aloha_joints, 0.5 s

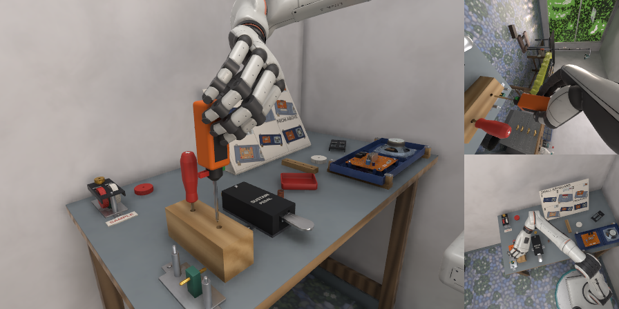R joints -34 24 77 22 110 159, 428 521 256, 4 75 -66, -100 6 1, 36, tips 15 35 176, 30 91 177, 6 94 177, -17 93 173, -39 99 155. Torso joints 441. Camera 55 762 364, 77 -55 -33, -59 -80 -4
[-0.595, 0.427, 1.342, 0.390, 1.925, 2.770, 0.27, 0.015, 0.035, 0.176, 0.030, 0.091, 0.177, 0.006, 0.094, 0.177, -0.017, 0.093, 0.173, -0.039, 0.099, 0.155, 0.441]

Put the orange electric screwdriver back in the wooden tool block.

[-0.605, 0.449, 1.328, 0.350, 1.924, 2.776, 0.16, 0.018, 0.068, 0.167, 0.029, 0.077, 0.173, 0.006, 0.087, 0.175, -0.017, 0.085, 0.170, -0.039, 0.099, 0.155, 0.441]
